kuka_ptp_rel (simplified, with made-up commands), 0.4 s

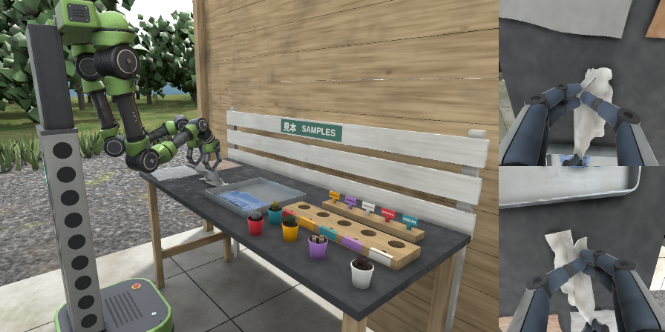R joints -20 5 108 -13 -75 -161, 530 -83 901, 0 0 -100, -100 0 0, 0, tips 0 -3 140, 12 5 144, -12 5 144. L joints -20 4 109 -13 -75 -161, 523 84 900, 0 0 -100, 100 0 0, 0, tips 0 7 142, 12 -9 144, -12 -8 144. Torso joints 654. Base. Camera -247 -1469 1320, 57 78 -25, 81 -59 -1

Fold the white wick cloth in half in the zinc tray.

R: PTP_REL {A1 0.33, A2 2.13, A3 1.77, A4 0.41, A5 -3.73, A6 -1.19}
L: PTP_REL {A1 0.44, A2 2.13, A3 1.73, A4 0.47, A5 -3.67, A6 -1.29}
